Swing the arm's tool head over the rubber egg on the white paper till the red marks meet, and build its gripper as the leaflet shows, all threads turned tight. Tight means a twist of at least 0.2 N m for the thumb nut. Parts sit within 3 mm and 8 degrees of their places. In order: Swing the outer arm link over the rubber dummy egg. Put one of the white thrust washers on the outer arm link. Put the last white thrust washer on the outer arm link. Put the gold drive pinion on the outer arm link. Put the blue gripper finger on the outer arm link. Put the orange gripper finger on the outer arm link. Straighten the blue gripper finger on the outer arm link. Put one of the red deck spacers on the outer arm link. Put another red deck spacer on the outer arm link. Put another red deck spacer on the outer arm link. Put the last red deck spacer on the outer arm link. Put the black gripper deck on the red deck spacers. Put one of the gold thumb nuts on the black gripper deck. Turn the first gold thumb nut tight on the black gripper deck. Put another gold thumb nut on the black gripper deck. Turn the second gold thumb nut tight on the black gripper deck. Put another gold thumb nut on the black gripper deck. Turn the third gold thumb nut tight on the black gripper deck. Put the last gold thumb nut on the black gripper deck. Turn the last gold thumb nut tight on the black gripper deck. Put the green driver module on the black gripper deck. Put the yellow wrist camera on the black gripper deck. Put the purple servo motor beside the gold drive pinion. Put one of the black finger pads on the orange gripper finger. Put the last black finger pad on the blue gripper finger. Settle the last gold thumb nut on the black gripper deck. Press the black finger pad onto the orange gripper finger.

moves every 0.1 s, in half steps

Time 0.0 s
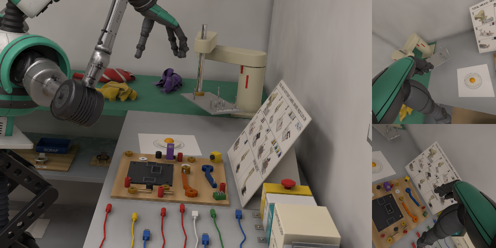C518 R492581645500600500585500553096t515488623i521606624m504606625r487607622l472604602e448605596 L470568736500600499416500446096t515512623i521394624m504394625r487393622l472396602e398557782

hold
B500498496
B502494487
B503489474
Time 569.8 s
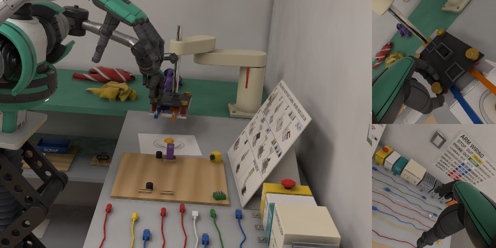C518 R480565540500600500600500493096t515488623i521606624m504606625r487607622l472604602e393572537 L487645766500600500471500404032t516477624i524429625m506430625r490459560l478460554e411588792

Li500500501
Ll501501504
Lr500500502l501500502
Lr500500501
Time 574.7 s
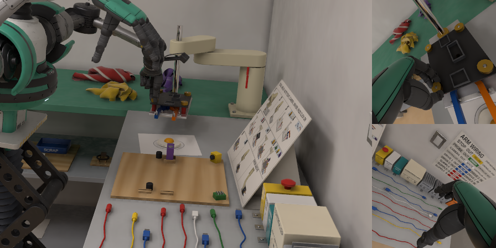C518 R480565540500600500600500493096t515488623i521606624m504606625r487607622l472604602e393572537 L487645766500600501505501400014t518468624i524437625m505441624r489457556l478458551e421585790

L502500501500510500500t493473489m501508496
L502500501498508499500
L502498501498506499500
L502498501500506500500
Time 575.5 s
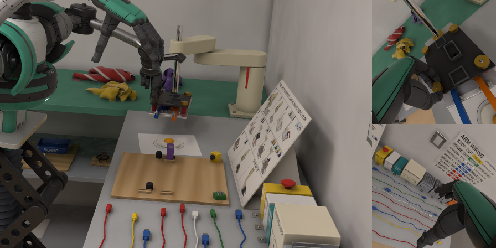C518 R480565540500600500600500493096t515488623i521606624m504606625r487607622l472604602e393572537 L487645766500600501495501400014t517468624i524437625m505441624r489457556l478458551e418586791

L502500501500500500500t492474489m501507497
hold
hold
hold
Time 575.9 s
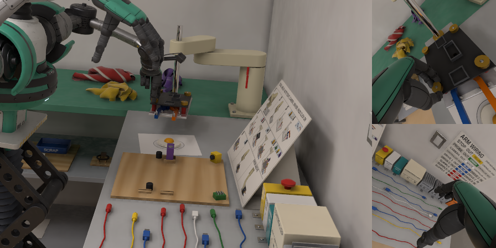C518 R480565540500600500600500493096t515488623i521606624m504606625r487607622l472604602e393572537 L487645766500600501496501400014t515468624i524437625m505441624r489457556l478458551e418586791

hold
Lt496481493i498512496m500505497
Lt498494498i500503499m500502499
Lt500501500i500499500m500499500
Lt500501500i500499500m500498500
Lt499501500i500498500m500497500
Lt499502500i500498500m500497500
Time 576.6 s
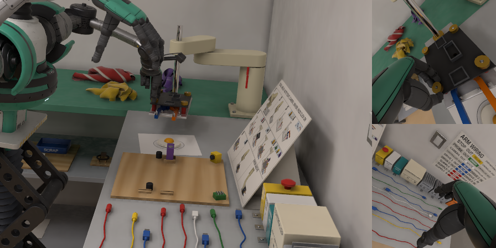C518 R480565540500600500600500493096t515488623i521606624m504606625r487607622l472604602e393572537 L487645766500600501495501400019t516471624i524435626m505438624r489457556l478458551e418586791

Lt499506500i500494500m501493501r500501502l500501501
Lt499508500m501491501r500501504l500501502
Lt500505500r500502507l501502505
Lm501497500l501501503
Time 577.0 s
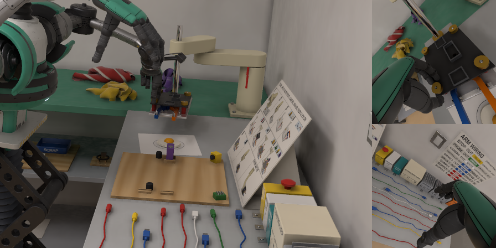C518 R480565540500600500600500493096t515488623i521606624m504606625r487607622l472604602e393572537 L487645766500600501495501400033t515478625i524430626m506430625r490459559l478459553e418586791

Lt500499500l501502505
Lr500500502l501501504
Lr500500502
Lr500500502
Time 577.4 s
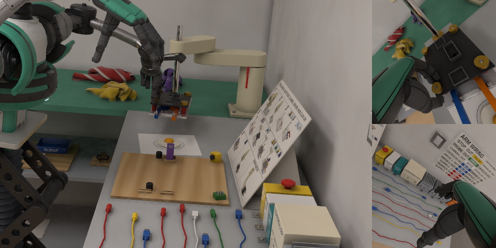C518 R480565540500600500600500493096t515488623i521606624m504606625r487607622l472604602e393572537 L487645766500600501495501400033t515477625i524429626m507429625r490460564l479461559e418586791

Lr500500502l500500501
L498494499t500503500i499497500m500497500
L498474499t500506500i499493500m500494500
L501456498i500494500
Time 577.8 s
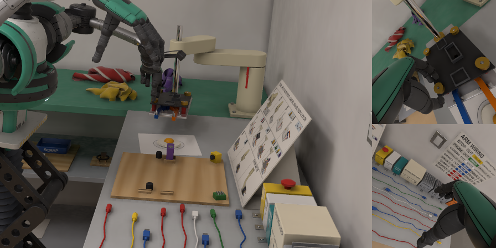C518 R480565540500600500600500493096t515488623i521606624m504606625r487607622l472604602e393572537 L487642766500600501495501400040t515480625i523425626m507425625r490460566l478461559e418586791

L506456487500502500500
L513468469500508500500
L524486441500516500500
L532502420500522500500
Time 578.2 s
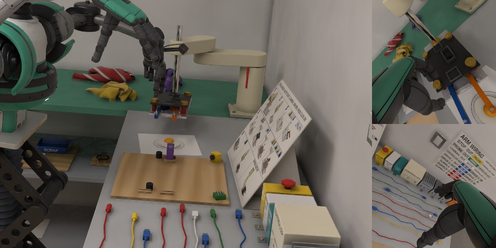C518 R480564540500600500600500493096t515488623i521606624m504606625r487607622l472604602e393572537 L491636757500600501487501401045t515483625i524423626m507423625r490460566l478461559e423583789

L537508405500526500500
L541508400500528500500e582474460
L540508398499528502500e581474451
L540508398497528500500e578478446
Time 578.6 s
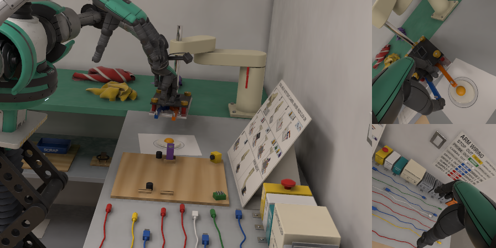C518 R480565540500600500600500493096t515488623i521606624m504606625r487607622l472604602e393572537 L499638736500600501468501405045t515483625i524423626m507423625r490460566l478461559e440578781

L540512398498528499500
L542510399498528499500
L542512399498528499500
L539512399498528499500
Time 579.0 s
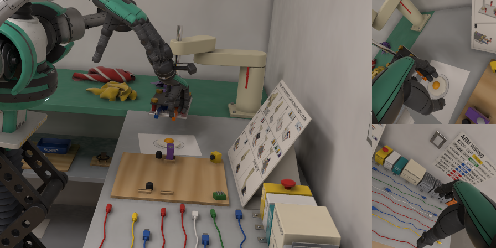C518 R480565540500600500600500493096t515488623i521606624m504606625r487607622l472604602e393572537 L508641714500600501449501414045t515483625i524423626m507423625r490460566l478461559e455576768

L539514399498528499500
L542516399498528499500
L541518400500526500500
L541520400500526500500
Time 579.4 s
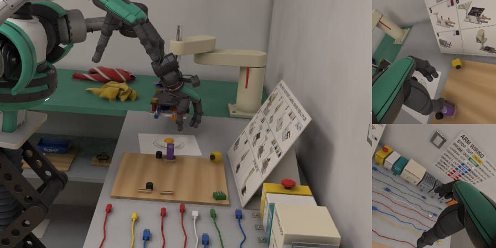C518 R480565540500600500600500493096t515488623i521606624m504606625r487607622l472604602e393572537 L517645692499600501433500426045t515483625i524423626m507423625r490460566l478461559e466577752

L541522400498526499500
L541522400497526497500
L541522400498524499500
L542524402498524499500
